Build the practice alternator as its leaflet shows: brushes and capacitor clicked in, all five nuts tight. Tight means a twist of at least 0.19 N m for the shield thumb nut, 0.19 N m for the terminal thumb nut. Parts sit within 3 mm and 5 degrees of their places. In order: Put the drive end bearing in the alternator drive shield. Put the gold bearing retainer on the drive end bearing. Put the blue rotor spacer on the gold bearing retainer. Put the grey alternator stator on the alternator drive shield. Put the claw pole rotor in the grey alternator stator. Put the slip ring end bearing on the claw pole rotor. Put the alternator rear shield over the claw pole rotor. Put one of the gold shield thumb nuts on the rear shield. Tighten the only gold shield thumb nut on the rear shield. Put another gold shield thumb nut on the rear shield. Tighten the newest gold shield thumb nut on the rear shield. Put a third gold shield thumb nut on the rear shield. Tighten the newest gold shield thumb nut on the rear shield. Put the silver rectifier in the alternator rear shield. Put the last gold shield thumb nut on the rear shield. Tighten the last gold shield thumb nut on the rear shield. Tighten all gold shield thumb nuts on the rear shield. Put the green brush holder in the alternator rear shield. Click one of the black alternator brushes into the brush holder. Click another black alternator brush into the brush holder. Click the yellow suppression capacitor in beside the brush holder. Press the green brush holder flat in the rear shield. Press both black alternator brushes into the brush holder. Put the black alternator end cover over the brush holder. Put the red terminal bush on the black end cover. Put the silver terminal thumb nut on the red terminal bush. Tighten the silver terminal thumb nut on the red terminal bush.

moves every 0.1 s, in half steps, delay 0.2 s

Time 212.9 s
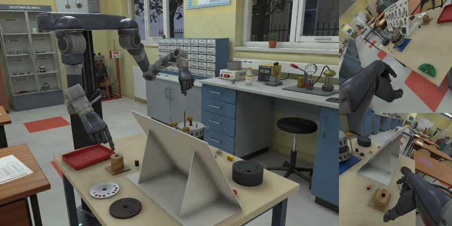C516 R434607501526596514554498416066t515492624i515602625m507543574r490540566l479539560e389586583 L517585641500600500478500597023t515479625i515427625m507456574r490460566l478461559e465565716

R507518398505506492500
R509520400505506492500
R505530416504508496500
R503544438502506498500
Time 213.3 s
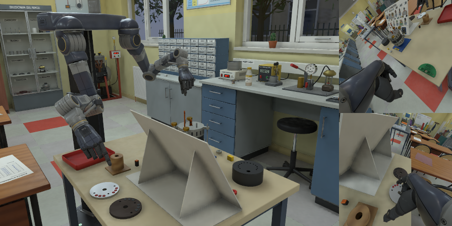C516 R436611482531593517550499413066t515492624i515602625m507543574r490540566l479539560e406582569 L517585641500600500478500597023t515479625i515427625m507456574r490460566l478461559e464565716

R501550466500504498500
R499546488
R498530500
R498512502
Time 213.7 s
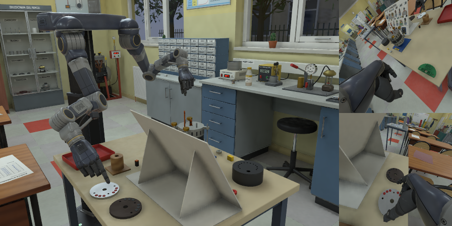C516 R437620468535592519547500412066t515492624i515602625m507543574r490540566l479539560e411577556 L517585640500600500478500597023t515479625i515427625m507456574r490460566l478461559e464565716

hold
hold
hold
hold
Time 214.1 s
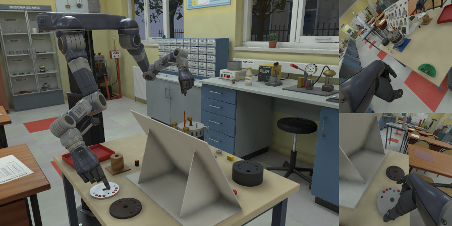C516 R437624467535592518546500411066t515492624i515602625m507543574r490540566l479539560e410577556 L517585641500600500478500597023t515479625i515427625m507456574r490460566l478461559e464565716

hold
R500500504
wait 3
R500514500
R500530500500502500500
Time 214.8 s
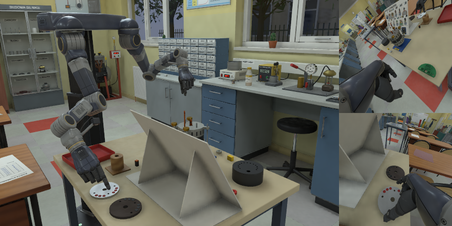C516 R437624468535592518546500411066t515492624i515602625m507543574r490540566l479539560e410577557 L517585641500600500478500597023t515479625i515427625m507456574r490460566l478461559e464565716

R500534502
R498526502
R498514500
hold
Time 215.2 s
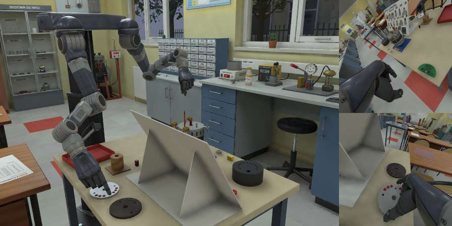C516 R437630468535592518546500411066t515492624i515602625m507543574r490540566l479539560e410577557 L517585641500600500478500597023t515479625i515427625m507456574r490460566l478461559e464565716

hold
R498498502t500504500
Rt500512500
Rt500512500
Rt500508501i500489502m500500499r500501499l500501499
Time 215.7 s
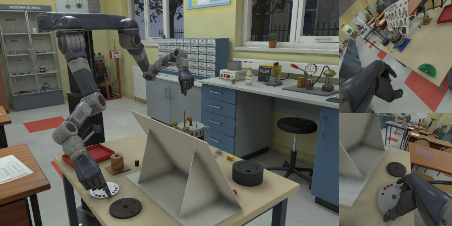C516 R437631467535592518546500411065t515493624i515602625m507543574r490540566l479539560e410577557 L517585641500600500478500597023t515479625i515427625m507456574r490460566l478461559e464565716

Rt500507501i500485502m500500497r500501498l500500498
Rt500507501i500485501r500500497l501500497
Rt500509501i500489501m500500497r500500497l501500497
Rt500511501i500488501m500500497r500500497
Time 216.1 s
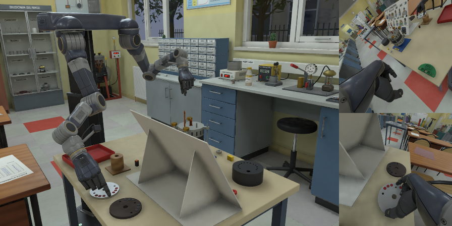C516 R437630468535592518546500411052t515502625i515594626m507543573r490540565l479539559e410577557 L517585641500600500478500597023t515479625i515427625m507456574r490460566l478461559e464565716

Rt500512501i500487501r500501498l500501498
Rt500514501i500486501m500501498r500501498
Rt500515501i500484501m500501498l500501498
hold
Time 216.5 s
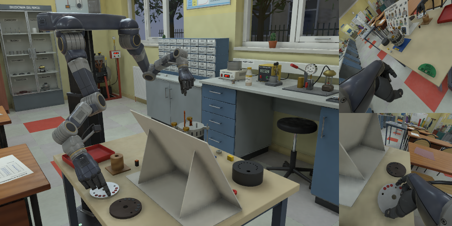C516 R437630467535592518546500411053t515501625i515594626m507544568r490541561l479540555e410577557 L517585641500600500478500597023t515479625i515427625m507456574r490460566l478461559e464565716

R500498502500500502500t500517500i501482501m500500498r500501498
R500494502t500519500i501480501l500500499
R498488500
R498482500t501521500i501478500m500500499r500501499
R498478500t501523500i501477500l500501499
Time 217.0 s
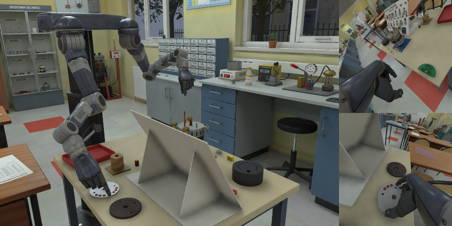C516 R437630468534592518546501411053t515501625i515594626m507544566r490542559l478541553e410577557 L517585640500600500478500597023t515479625i515427625m507456574r490460566l478461559e464565716

R500476500t501524500i501475500m500501498r500501499
R500482500t501525500i501474500
Rt501527499i501473499r499500499l501500499
R498498502
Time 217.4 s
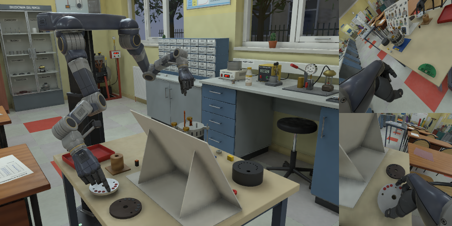C516 R437626467534592518546500411053t515501625i516593626m507545564r490543558l478541552e410577557 L517585641500600500478500597023t515479625i515427625m507456574r490460566l478461559e464565716

hold
R498494502
R498478502t501528499i501472499m500500499r500501499l500500499
R497460506500498500500
R496448518
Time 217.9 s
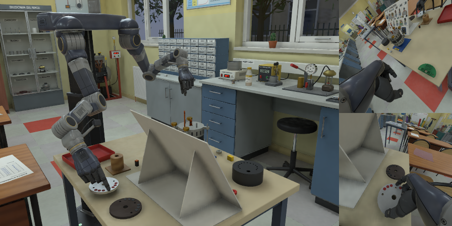C516 R437624468534592518546500411054t515501625i516593626m507545564r489543557l478541551e410577557 L517585640500600500478500597023t515479625i515427625m507456574r490460566l478461559e464565716

R495446532500496500500
R491454551500494500500
R488462569500494498500
R487468579500494500500
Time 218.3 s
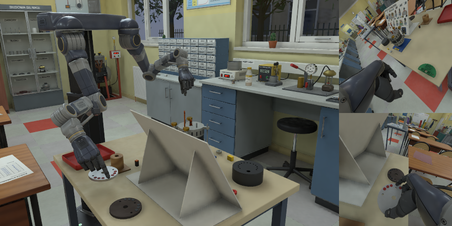C516 R437613474533592518548500412054t515501625i516593626m507545563r490543556l478541551e409579562 L517585640500600500478500597023t515479625i515427625m507456574r490460566l478461559e464565716

R487468581502492500500
R489470583502492500500
R489470583500492498500
R491468584500490498500
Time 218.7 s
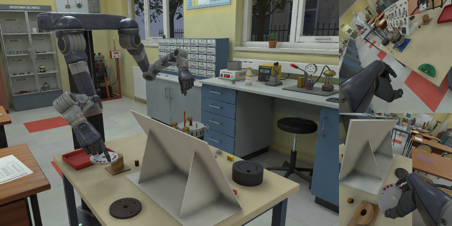C516 R434607492532593520552500415054t515501625i516593626m507545563r490543556l478541551e399584575 L517585641500600500478500597023t515479625i515427625m507456574r490460566l478461559e464565716

R493466582502490500500
R501466580502490500500
R509464579502490500500
R522462574502490500500
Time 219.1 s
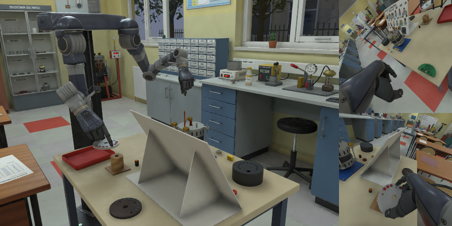C516 R433600510531593522558500418054t515501625i516593626m507545563r490543556l478541551e384586586 L517585641500600500478500597023t515479625i515427625m507456574r490460566l478461559e464565716

R532460569500490498500
R545458560500490498500
R556458551502490500500
R567460540502490500500
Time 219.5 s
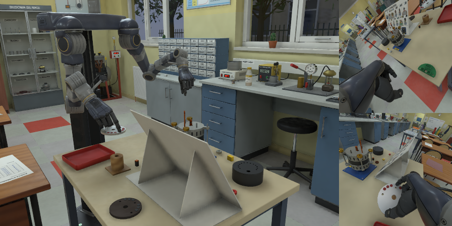C516 R439592523529593524563500422054t515501625i516593626m507545563r490543556l478541551e376585589 L517585641500600500478500597023t515479625i515427625m507456574r490460566l478461559e464565716

R572462528500490500500
R576464521500490500500
R579466515500490498500
R579466511500492498500e586490481
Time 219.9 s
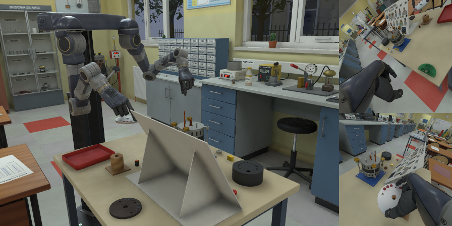C516 R454584531527593526569500427054t515501625i516593626m507545563r490543556l478541551e384586585 L517585641500600500478500597023t515479625i515427625m507456574r490460566l478461559e464565716

R578466509500492498500
R580468509500492500500
R578468507500494500500
R572470506500494498500
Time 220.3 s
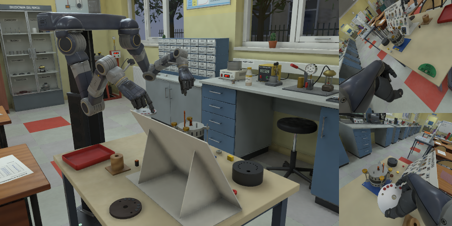C516 R475576534526592528574500432054t515501625i516593626m507545563r490543556l478541551e406583579 L517585641500600500478500597023t515479625i515427625m507456574r490460566l478461559e464565716

R562474505500494498500
R546484504500496498500
R532496503500496498500
R518512502
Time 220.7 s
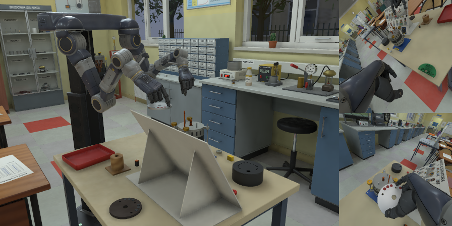C516 R489571535525592530576500436054t515501625i516593626m507545563r490543556l478541551e418578576 L517585641500600500478500597023t515479625i515427625m507456574r490460566l478461559e464565716

R508522501
R500516500
R496504500
hold
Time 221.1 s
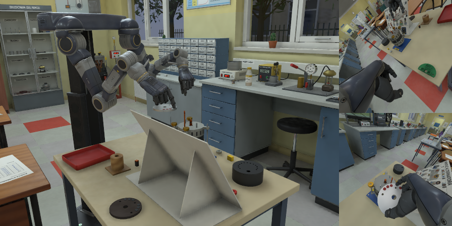C516 R492575535525592530577500437054t515501625i516593626m507545563r490543556l478541551e417578577 L517585641500600500478500597023t515479625i515427625m507456574r490460566l478461559e464565716

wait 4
R496498498
hold
hold
hold
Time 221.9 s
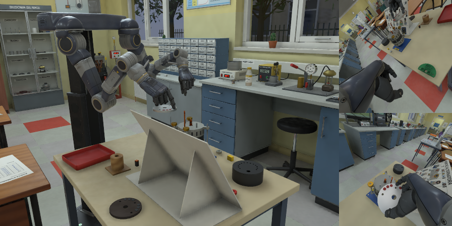C516 R492575535525592530577500436054t515501625i516593626m507545563r490543556l478541551e417579577 L517585641500600500478500597023t515479625i515427625m507456574r490460566l478461559e464565716

B499502498
B497510491
B494520481
B490531472
B487540464
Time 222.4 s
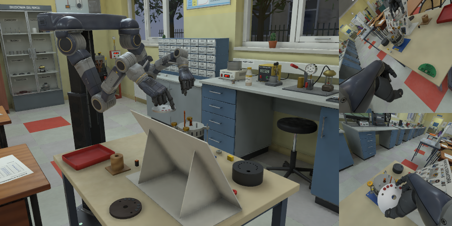C516 R490575535526592530576500435054t515501625i516593626m507545563r490543556l478541551e417579578 L517585640500600500479500598023t515479625i515427625m507456574r490460566l478461559e465565717

B486548456
B485554450
B483558446
B482560444
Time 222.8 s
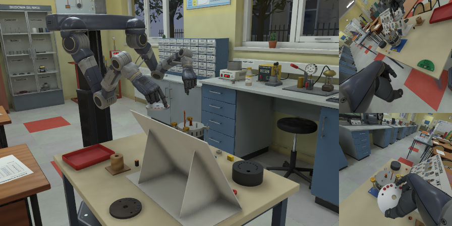C516 R482575546529592526566500425054t515501625i516593626m507545563r490543556l478541551e415579598 L523585646500600500493500600023t515479625i515427625m507456574r490460566l478461559e483565729

B483561444
B483560445
B484557448
B485551452
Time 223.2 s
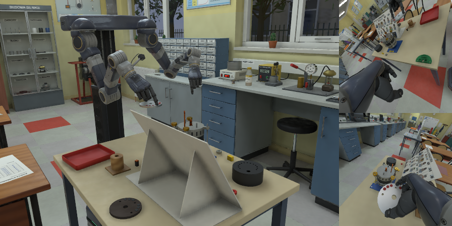C516 R474575558533592521553500415054t515501625i516593626m507545563r490543556l478541551e416579622 L532585650500600500510500599023t515479625i515427625m507456574r490460566l478461559e506565739

B487544459
B489536467
R492498497500500500500 B491527475
B494516484
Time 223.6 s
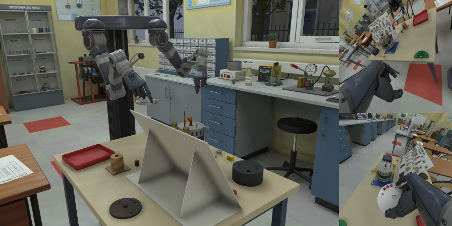C516 R470575569535592516542500409054t515501625i516593626m507545563r490543556l478541551e420579639 L539585653500600500523500597023t515479625i515427625m507456574r490460566l478461559e524565743

B498507493
B500505495
R496500498 B501510489
B501518479
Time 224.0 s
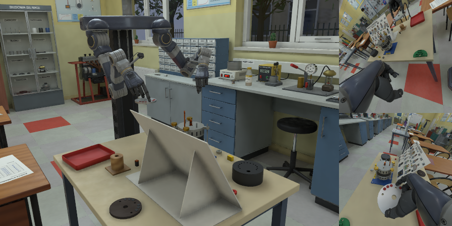C516 R468575571536592515538500408054t515501625i516593626m507545563r490543556l478541551e422579643 L540585653500600500526500597023t515479625i515427625m507456574r490460566l478461559e529565744

B502526471
B502533463
B502540456
B503545450
